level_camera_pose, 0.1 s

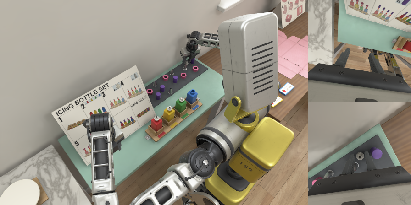R 211 913 1047, -8 97 21, 93 0 37, 30. L -161 754 344, -1 100 0, 74 0 67, 57. Base. Camera 947, 0 79 61, 100 0 0
R553728512492597521593500537030 L460689336499600500574500567057 B500500500

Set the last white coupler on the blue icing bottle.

R553729512492597521593500537030
